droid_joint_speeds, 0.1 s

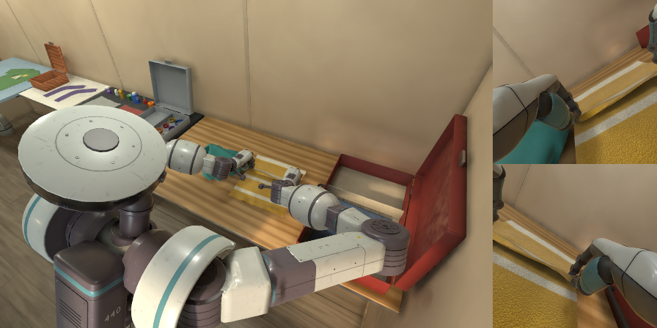R joints 105 46 -106 109 5 -63 99, 803 -142 34, 42 -1 -91, 91 -1 42, 0, tips 21 56 151, 33 68 155, 5 65 153. L joints 102 43 -101 108 5 -64 96, 808 102 41, 42 -1 -91, -91 1 -42, 0, tips 21 -57 151, 30 -66 155, 6 -57 151. Torso joints 436. Base. Camera -73 -434 1006, 62 39 -67, 50 -87 -4

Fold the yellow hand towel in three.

[0.01, 0.01, 0.01, 0.04, 0.01, -0.03, -0.01, 1.00, -0.004, -0.036, 0.031, 0.002, 0.014, 0.015, -0.001, 0.017, 0.015, 0.01, 0.02, 0.01, 0.04, 0.01, -0.02, -0.01, 1.00, -0.010, 0.042, 0.020, -0.002, -0.033, 0.017, 0.001, -0.024, 0.006, 0.000, 0.000, 0.000, 0.00]
